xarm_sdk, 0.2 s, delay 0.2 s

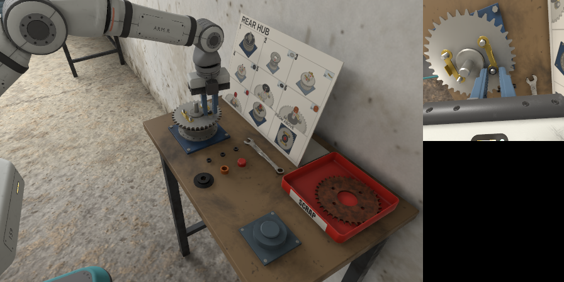R 740 106 97, -1 0 -100, 100 -10 -1, 18. Base. Camera 498 -594 605, 25 72 -65, 93 -36 -4
arm.set_servo_cartesian([739.9, 106.4, 96.5, -179.6, 0.1, 84.5])
arm.set_gripper_position(141)
base.move(0.0, 0.0, 0.0)

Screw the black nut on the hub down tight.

arm.set_servo_cartesian([743.2, 107.6, 96.0, -179.6, 0.0, 126.8])
arm.set_gripper_position(71)
base.move(-0.1, 0.0, 0.0)
